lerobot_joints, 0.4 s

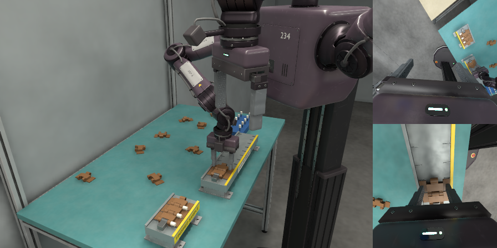R joints 67 42 -113 128 -68 -37 132, 233 -136 85, 0 0 -100, -64 77 0, 55. L joints -21 140 38 108 -79 46 139, 438 266 481, 0 0 -100, 0 -100 0, 110. Torso joints 888. Base. Camera 716 699 684, -35 -85 -41, -92 39 -3
{"right_j1.pos": 67.2, "right_j2.pos": 42.2, "right_j3.pos": -113.1, "right_j4.pos": 127.9, "right_j5.pos": -67.9, "right_j6.pos": -36.7, "right_j7.pos": 132.3, "right_grip.pos": 50, "left_j1.pos": -20.6, "left_j2.pos": 140.5, "left_j3.pos": 38.3, "left_j4.pos": 107.9, "left_j5.pos": -78.9, "left_j6.pos": 45.7, "left_j7.pos": 139.0, "left_grip.pos": 100, "t1.pos": 888.5, "forward.pos": 0.0, "left.pos": 0.0, "turn_left.pos": 0.0}

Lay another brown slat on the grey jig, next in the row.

{"right_j1.pos": 70.7, "right_j2.pos": 48.9, "right_j3.pos": -112.7, "right_j4.pos": 130.4, "right_j5.pos": -67.7, "right_j6.pos": -33.4, "right_j7.pos": 120.0, "right_grip.pos": 53, "left_j1.pos": -20.6, "left_j2.pos": 140.5, "left_j3.pos": 38.4, "left_j4.pos": 107.9, "left_j5.pos": -78.9, "left_j6.pos": 45.7, "left_j7.pos": 139.1, "left_grip.pos": 100, "t1.pos": 888.4, "forward.pos": 0.2, "left.pos": 0.1, "turn_left.pos": 0.0}
